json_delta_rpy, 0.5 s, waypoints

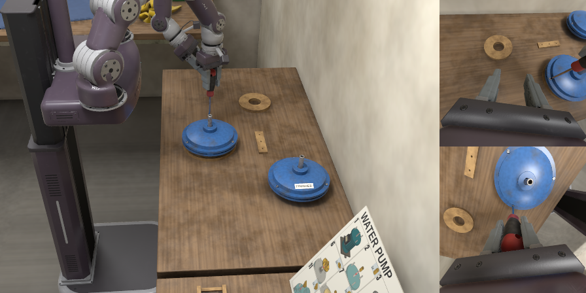R 379 82 197, -1 0 -100, -84 -55 1, 33. L 368 249 170, 68 -24 -69, -34 -94 0, 48. Base. Camera 261 -1403 1080, 8 79 -61, 100 -9 2

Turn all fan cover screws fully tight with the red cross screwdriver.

{"right": {"position": {"x": -7.4, "y": 1.1, "z": -1.7}, "rotation": {"roll": -0.5, "pitch": -0.4, "yaw": -59.3}, "grip": 0.25}, "left": {"position": {"x": 0.5, "y": 0.2, "z": -0.1}}, "base": {"forward": 0.1, "left": 0.0, "turn_left": 0.0}}
